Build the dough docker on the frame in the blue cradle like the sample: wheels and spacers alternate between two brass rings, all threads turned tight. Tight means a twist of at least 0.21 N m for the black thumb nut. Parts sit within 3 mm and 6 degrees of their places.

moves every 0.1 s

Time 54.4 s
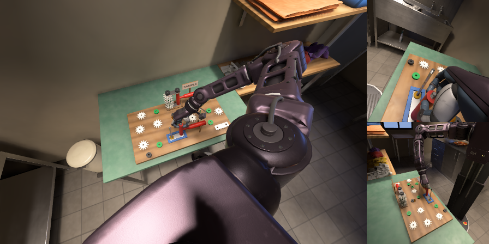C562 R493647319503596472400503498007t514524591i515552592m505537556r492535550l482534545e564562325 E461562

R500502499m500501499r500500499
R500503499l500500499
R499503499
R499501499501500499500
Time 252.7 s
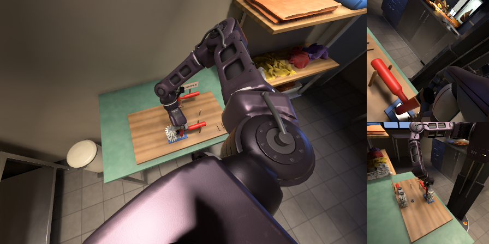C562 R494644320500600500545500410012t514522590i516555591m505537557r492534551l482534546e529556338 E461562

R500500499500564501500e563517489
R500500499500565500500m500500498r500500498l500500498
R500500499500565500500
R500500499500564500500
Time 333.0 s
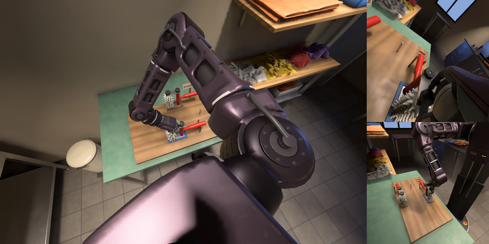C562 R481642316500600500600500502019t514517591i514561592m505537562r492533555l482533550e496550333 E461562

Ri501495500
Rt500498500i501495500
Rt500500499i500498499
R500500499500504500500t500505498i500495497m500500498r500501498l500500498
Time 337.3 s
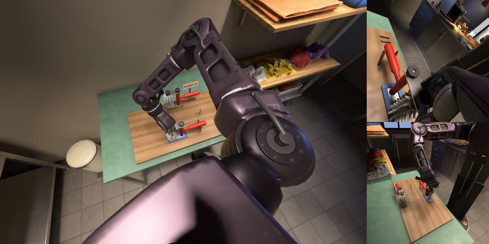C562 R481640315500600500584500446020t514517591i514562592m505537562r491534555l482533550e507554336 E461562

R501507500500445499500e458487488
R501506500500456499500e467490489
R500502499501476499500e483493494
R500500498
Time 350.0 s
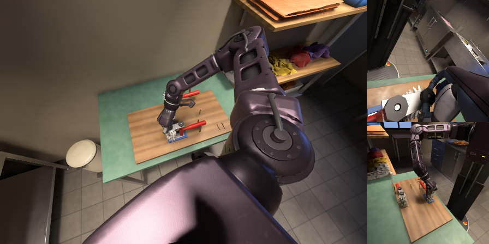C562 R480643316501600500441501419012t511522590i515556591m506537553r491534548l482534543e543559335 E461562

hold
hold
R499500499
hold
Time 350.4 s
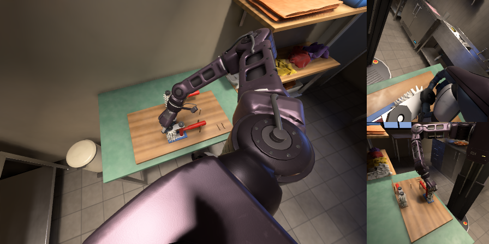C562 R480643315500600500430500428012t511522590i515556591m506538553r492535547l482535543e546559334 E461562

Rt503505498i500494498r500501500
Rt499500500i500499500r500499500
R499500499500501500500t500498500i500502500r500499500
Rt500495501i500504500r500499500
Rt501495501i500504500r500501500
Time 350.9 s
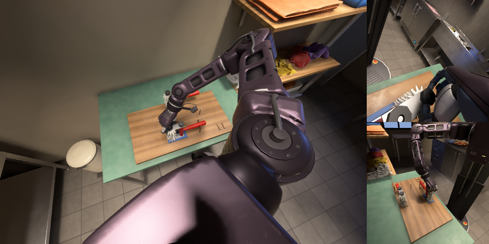C562 R480643316500600500430500429016t510519591i515559592m506538553r492534547l482535543e546559334 E461562

Rt501497500
Ri499502500m500499502r500500501l500500501
Rt502500499m500500505l500500503
R500498499500496500500i499501500m500500505r500499505l500499503
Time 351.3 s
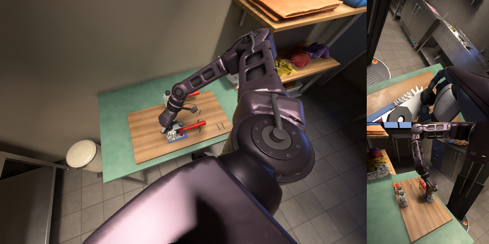C562 R480643316500600500430500429020t511516591i515562592m506537555r492534548l482535544e546559334 E461562

R500495499500490500500t502500500m500500505r500499504l501498505
R499492499500477500500i499500500m500499504l501498503
R499492498500461500500m500499504r500500502l500500501
R499494498500450500500r500500502l500500502
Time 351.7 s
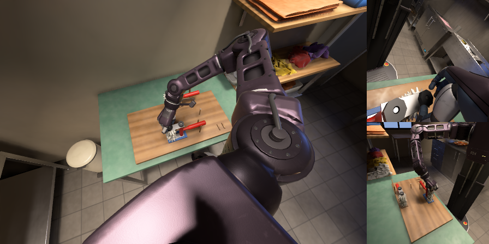C562 R480641315500600500453500411020t513516591i514562592m506537561r492533553l482533548e542560335 E461562

R499496498500446500500e459501507
R499498499500445500500r500500502l500500501e454498506
R500499499501444499500l500500501
R500500498501444499500e452495501
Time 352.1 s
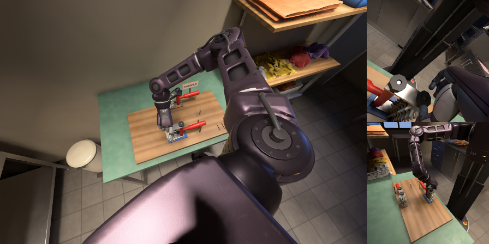C562 R480640315499600500525500403020t513516591i514562592m505537562r492533555l482533550e526560337 E461562

R500500498501444500500e450483499
R500501499501444500500e449481496
R500502500501445499500e452479493
R501504499501445499500
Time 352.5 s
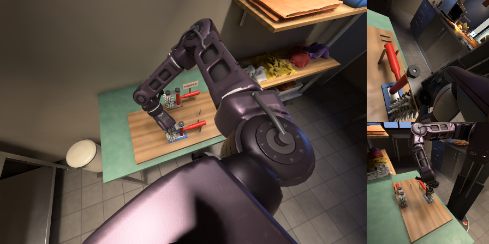C562 R481640315499600500584501446020t513516591i514562592m505537562r492533555l482533550e507554336 E461562

R501506499501445499500e461488489
R501506499500456500500e466488489
R500503499500475500500
hold
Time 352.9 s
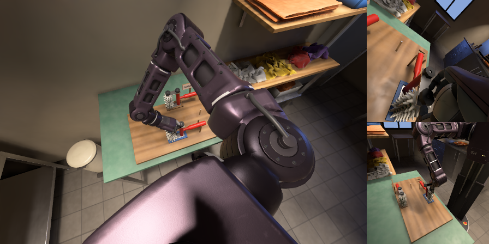C562 R481643315500600500600500500020t513516591i514562592m505537562r492533555l482533550e495550333 E461562

R500500499
hold
Rt501506500i501494500
Rt501508500i500496500
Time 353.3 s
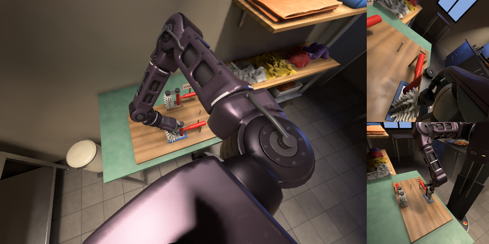C562 R481643315500600500600500503018t513517591i514561592m505537562r492533555l482533550e495550332 E461562

R500501499t501510497i501491496m500500499r500501499l500500498
Rt502517493i503485492m500500497r500500497
Rt503523489i505479487l501500498
Rt503522490i504480489m500500497r500500498l501500498
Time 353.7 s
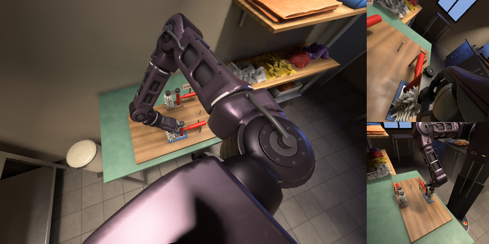C562 R481644315500600500600500502011t514523590i514557590m506537560r492534553l482533548e495551333 E461562

R500500499m500500497r500500498
Ri504480489r500500498l500500498
Rt503521489i504479488m500500497r500500498l500500498
Rr500500498
Rm500500498r500500498l500500498
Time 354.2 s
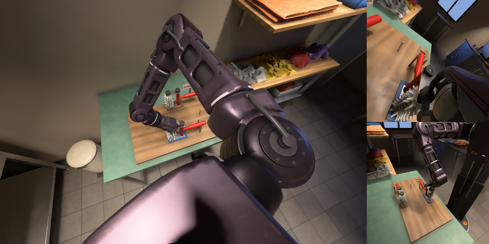C562 R481644315500600500600500502010t514524589i515556590m506537555r492533550l482533545e495551333 E461562

hold
R500500499501502500500m500501498r500501498l500501498
R500500499501506500500
R500500499500510500500
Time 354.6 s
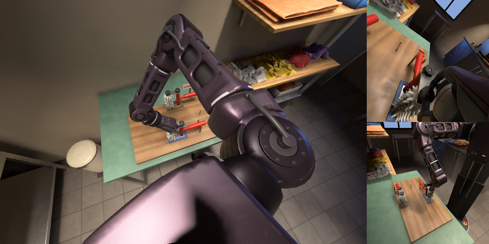C562 R481644316500600501600500498010t513524589i515556590m506538553r492534548l482534543e495551333 E461562

R500500499500514500500
R500500499500517500500r499501500l500501499
R500500499500519500500
R500500499500520500500e511502504
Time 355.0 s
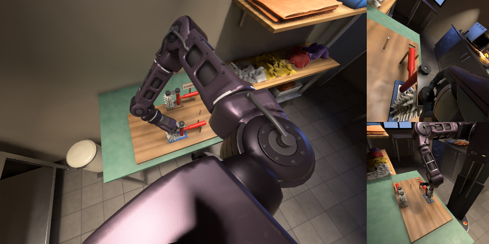C562 R481644315500600501597500475010t510524589i515555590m506538553r491535548l482535543e498552334 E461562

R500500499500521500500
R500500499500522500500t508521489i503481489r500501499
R500499499500522500500e513500504
R500500499500521500500
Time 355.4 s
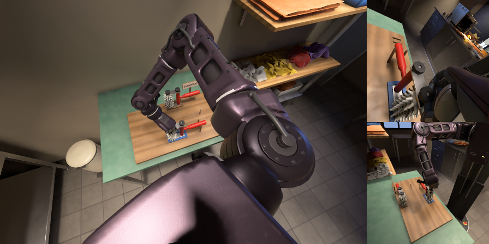C562 R481642315500600501586500449009t509525589i516555590m506538553r491536547l482535542e502552335 E461562

R500500500500522500500
R500500499500522500500
R501500500500522500500t510521489e514501503
R501500499500522501500
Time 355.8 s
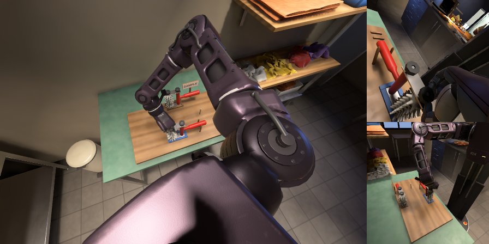C562 R480643315500600501571500430008t508525589i516555590m506538553r492536547l482535542e507553336 E461562

R500500499500522501500e519507503
R500501499500522500500t511521488
R501501500500522500500
R501501499500519500500
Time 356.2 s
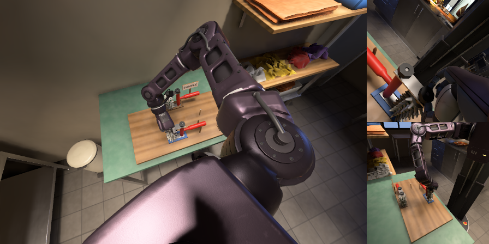C562 R480645315500600501546500411008t508525589i517555590m506538553r492536547l482535542e514557337 E461562

R500500499500514500500t512521489i502481490e518505502
R501500499499510500500
R501501499500508500500
R501501500500508500500t513521488e511504500
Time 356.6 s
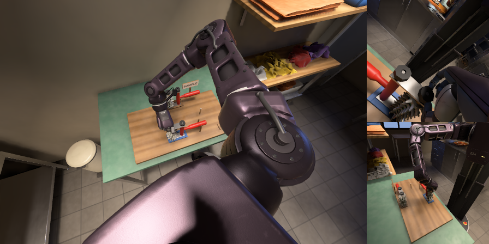C562 R480642315500600500535500406008t509525589i516555590m506538553r492536547l482535542e519556338 E461562

R500501499500508500500
R501501499500508500500
R501501499500508500500
R502502499500508501500t506517492i502486495
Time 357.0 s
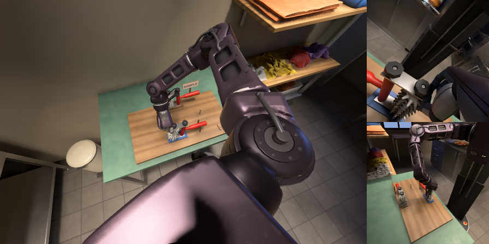C562 R480643316500600500525500403000t517535585i517545585m506538553r491536547l482535542e522558338 E461562

R501502499500508501500t500511496m500500499
R502502499500507500500t499507498i501493499r500501499e512507499
R502503499500507500500t499505499i500496500
R502503499500506500500t499502500i500498501
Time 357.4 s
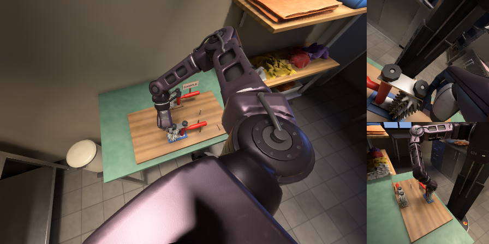C562 R480643316500600500515500401000t516535587i516544588m506538552r492537546l482535542e525560338 E461562

Rt499500501i500500502
Rt500497501i500503502r500500501
Rt500496502i499504503m500500501r500499501l500500501
Rm500500502r500499502l500499502
Rt500496502i499505503m500499504r500499503l500499503
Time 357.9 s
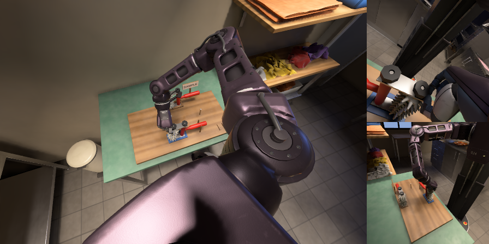C562 R480643316500600500514500401000t514533588i516545588m506538553r492536547l482535543e526560338 E461562

Rm500499504r500499503
R500500499m500500504r500499503l501499503
Rm500500503r500499503
hold
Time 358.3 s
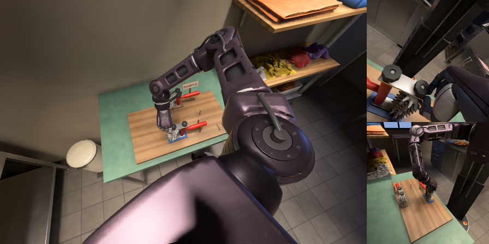C562 R480643316500600500514500401000t514531588i516548590m506537557r492535551l482534546e526560338 E461562

Rl500500501
Rm500500501
R500499499500500500500t500499501
hold
R500500499
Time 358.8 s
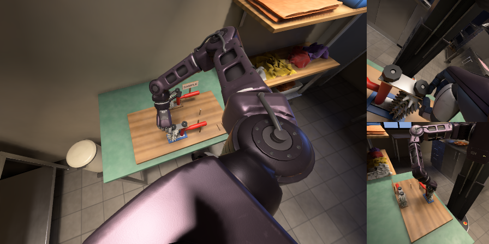C562 R479643316500600500513500401001t514529590i516549591m506537559r492534552l482534548e526560337 E461562

hold
R500499499
R500499499
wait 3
Rt500499500i499501500r500500501
Rt500495501i499505501m500500501l500500501
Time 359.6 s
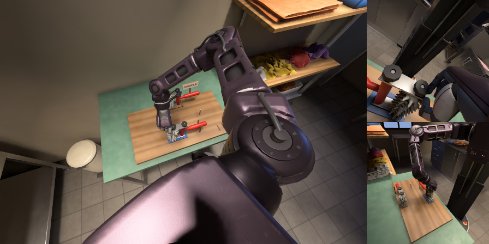C562 R479642316500600500513500401001t514529590i515550591m506537559r492534553l482534548e526560337 E461562

Rt500490501i499510501m500500502r500500502l500499502
Rt499489500i498511500
Rt499492500i499509500m500500502l500500501
Ri499506500r500500501
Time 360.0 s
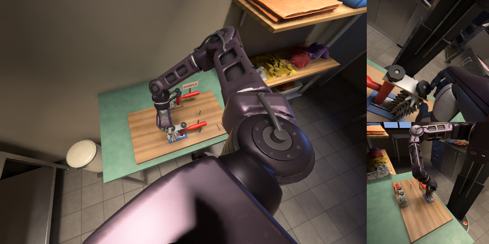C562 R479642316500600500513500401017t514519590i514560592m506537561r492534554l482533549e526560337 E461562

Ri500502500
Ri500499500
hold
hold
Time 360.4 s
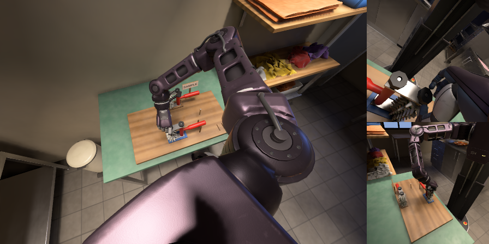C562 R479642316500600500514500401020t513517591i514563592m506537562r492534555l482533550e526560337 E461562

hold
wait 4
R502503498
R503504498500498500500
R503501498500493500500
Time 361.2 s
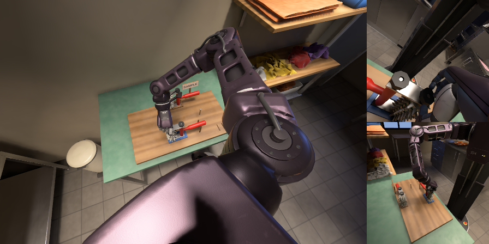C562 R480643315500600500515500401020t513517591i514562592m506537562r492534555l482533550e526560337 E461562

R501496498500485500500
R501493498501472500500
R502494498501460500500e475493500
R502499499500453500500e465493498
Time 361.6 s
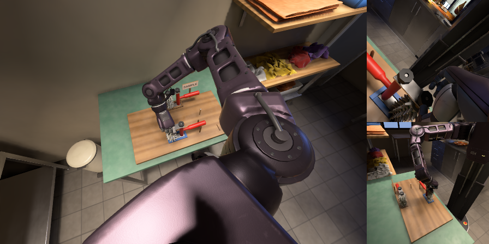C562 R481641315500600500554501416020t513517591i514562592m506537562r492534555l482533550e520559337 E461562

R501503499500452500500e459490496
R500506499500452500500
R500507499500456500500e464490493
R501505499500471499500e473489494
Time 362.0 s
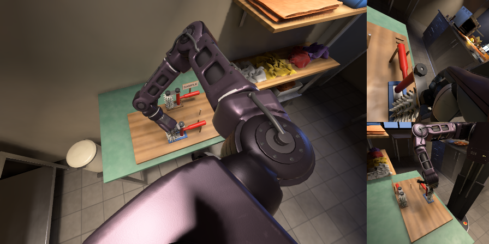C562 R481644315499600499590500457020t513516591i514562592m506537562r492534555l482533550e506556336 E461562

R500501499501487499500e484492496
R500500499
hold
hold
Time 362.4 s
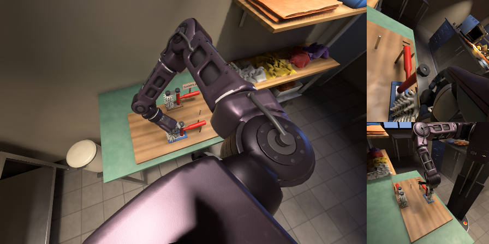C562 R481644315500600500595500467020t513516591i514562591m506537562r492534555l482533550e502554335 E461562

hold
R498499498500504500500t501506500i501494500
R498498498500506501500t501508500i501496500
R498498499500505501500t501510497i502491496m500500498r500500499l501500499
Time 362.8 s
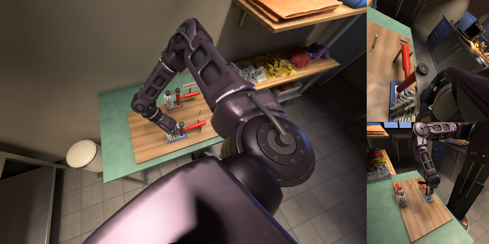C562 R481644315499600500593500463013t514521591i514558591m506537562r492534555l482533550e502554335 E461562

R499499499t502516493i503486492m500500497r500500498l501500498
R500500499500501500500t503521489i504480488
R500499498i503481490m500500497r500500498l500500498
Rt503522489i504479489r500500498l500500498
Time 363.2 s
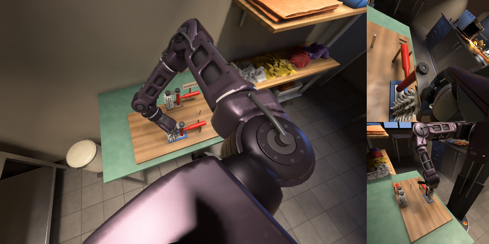C562 R481644315499600500592500462010t514524590i515556590m506537558r492534553l482533547e503554335 E461562

Rm500500497r500500498
Rr500500498l500500498
Rm500500497r500500498
hold
Rm500500498r500500498l500501498
hold
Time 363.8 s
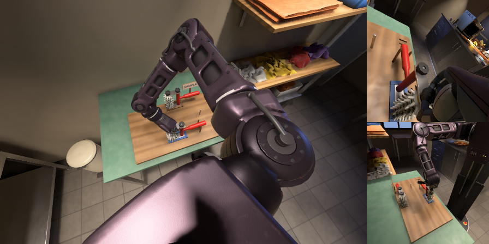C562 R481644315499600500592500462010t514524590i514556590m506537554r492534549l482534544e503554335 E461562

R501499498
Rm500501499r500501499l500501499
hold
hold
R500499499500504500500
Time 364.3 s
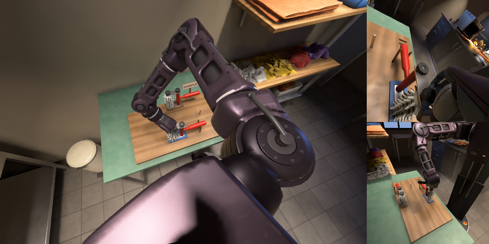C562 R481644315499600500592501461010t514524590i514556590m506538553r492535548l482535543e503554335 E461562

R500499499500508500500t503522488r499501499
R500499499500513500500
R500499498500515500500
R500499498500516500500
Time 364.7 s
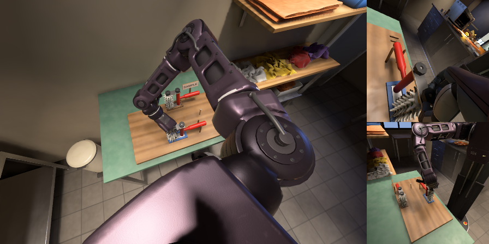C562 R481644315499600500585500447010t511524590i514556591m506538553r491536547l482535543e506555336 E461562

R500499498500516500500
R500499499500516500500e509500502
R500499498500516500500
R499499499500516500500
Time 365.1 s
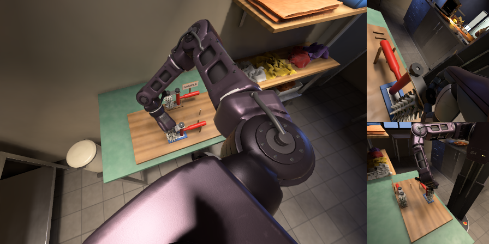C562 R481644315499600500572500430010t508524590i515556590m506538553r491536547l482535543e509555336 E461562

R499499498500516500500t510522487
R499499498500516500500
R499499498500516500500
R499499499500516500500
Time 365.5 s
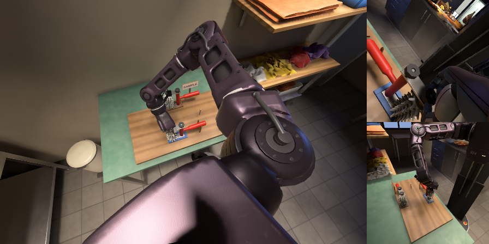C562 R481644315499600500556500417010t508524590i515556590m506538553r491536547l482535543e513556337 E461562

R499499499500516500500e509500501
R499499498500513500500
R499499498500509500500t511523487i504481489
R499499498500506500500e510503501
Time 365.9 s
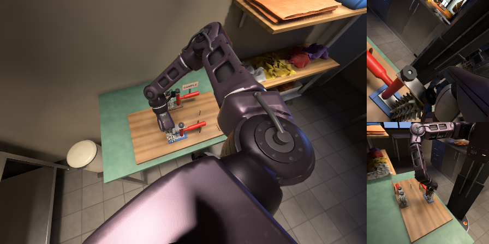C562 R481645315499600500543500410010t508524590i515556590m506538553r491536547l482535543e516557337 E461562

R499499498500506500500
R500499499500506499500
R500499499500506499500e508504500
R500499498500506500500t512523486
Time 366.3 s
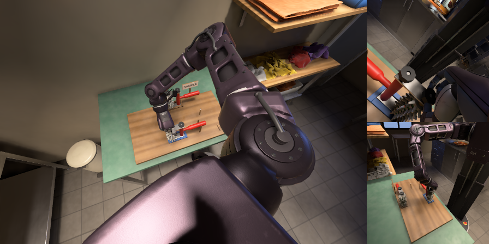C562 R481644315500600500537500407010t509524590i516556591m506538553r491536547l482535543e519558337 E461562

R500499498500506500500
R500499499500506500500
R499499499500507500500
R499499499500507500500
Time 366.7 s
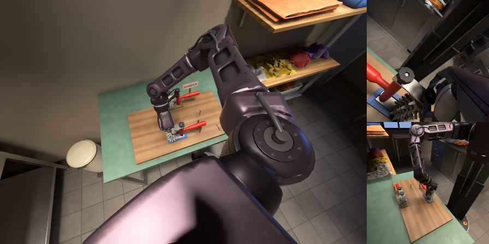C562 R481644315500600500531500405010t510524590i516556591m506538553r491536547l482535543e521559337 E461562

R500499498500507500500
R500499498500510500500
R499499498500513500500e517507499
R499499499500516500500t512523486
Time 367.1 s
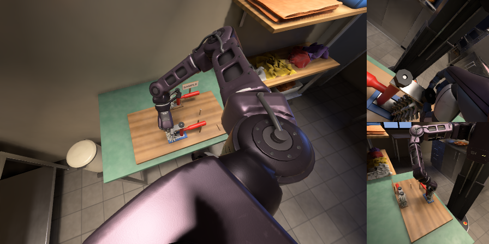C562 R481644315500600500517500402010t510524590i516556591m506538553r491536547l482535543e524560337 E461562

R500499499500517500500
R500499499500517500500
R500499498500516500500
R500499498500512500500
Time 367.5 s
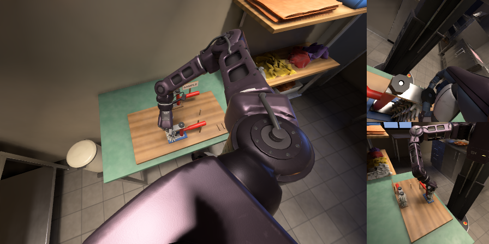C562 R481644315500600500499500400010t511523590i516556591m506538553r491536547l482535543e530561337 E461562

R500499499500509500500
R499499499500507500500
R500499499500506500500
R500499498500506500500
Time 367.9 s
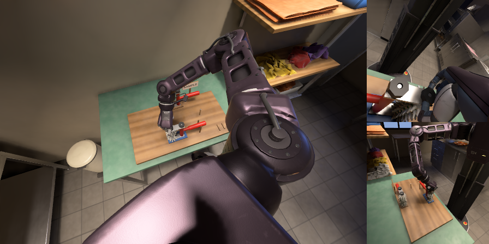C562 R481644315500600500489500401011t513523590i516556591m506538553r491536547l482535543e532561337 E461562

R500499499500507500500
R500499499500511500500e507496500
R500499499500513500500
R500499498500510500500
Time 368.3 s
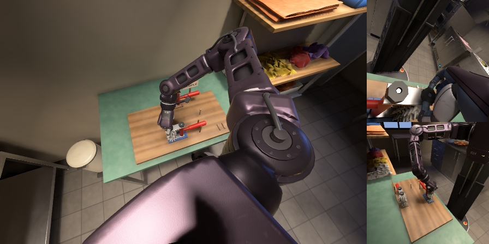C562 R481644315500600500477500403011t513523590i516556591m506538553r491536547l482535543e534560337 E461562

hold
R500499499
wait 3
R500499499500506500500
R500499499500510500500
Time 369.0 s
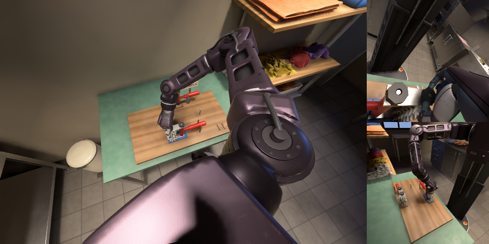C562 R481644315500600500474500403011t512523590i516556591m506538553r491536547l482535543e536560336 E461562

R500499499500514500500
R500499498500516501500
R500499498500517500500
R500499499500517500500
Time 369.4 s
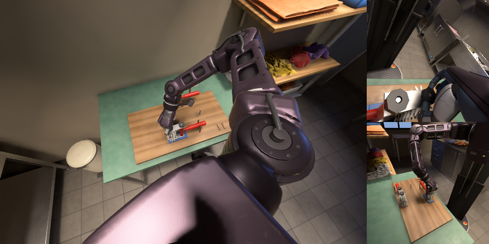C562 R480644315500600500457500410010t512523590i516556591m506538553r491536547l482535543e540560336 E461562

R499499499500517500500e516502496
R499499499500517500500
R500499499500517500500
R500499499500516500500
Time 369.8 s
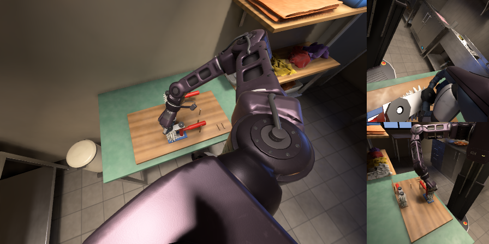C562 R480644315500600500439500421010t512523590i516556591m506538553r491536547l482535543e544560334 E461562

R499499499500511501500
hold
R500499499500503500500
hold
